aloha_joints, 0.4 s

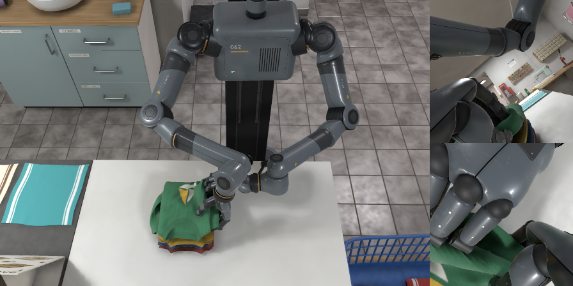R joints 53 36 -54 91 47 -101 -34, 596 -177 88, 10 -78 -62, 14 63 -76, 19, tips 17 28 123, 25 65 125, 6 62 123, -15 72 123. L joints 33 25 -44 94 113 -42 -71, 484 -152 88, -1 -74 -67, 1 67 -74, 11, tips 17 -34 123, 25 -61 125, 6 -62 124, -14 -62 121. Torso joints 718. Base. Camera 1210 -100 1284, -60 -3 -80, -1 100 -3
[0.571, 0.438, -0.760, 1.646, 1.971, -0.729, -1.232, 0.12, 0.017, -0.034, 0.123, 0.025, -0.061, 0.125, 0.006, -0.062, 0.124, -0.014, -0.062, 0.121, 0.928, 0.620, -0.947, 1.587, 0.826, -1.763, -0.585, 0.20, 0.017, 0.028, 0.123, 0.025, 0.065, 0.125, 0.006, 0.062, 0.123, -0.015, 0.072, 0.123, 0.718, 0.000, 0.000, 0.000]

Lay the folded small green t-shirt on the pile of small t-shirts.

[0.570, 0.440, -0.757, 1.647, 1.973, -0.732, -1.233, 0.28, 0.017, -0.025, 0.124, 0.025, -0.068, 0.125, 0.006, -0.068, 0.124, -0.015, -0.068, 0.121, 0.934, 0.615, -0.947, 1.582, 0.831, -1.768, -0.586, 0.48, 0.017, 0.018, 0.123, 0.026, 0.079, 0.124, 0.006, 0.084, 0.124, -0.015, 0.075, 0.121, 0.718, 0.000, 0.000, 0.000]
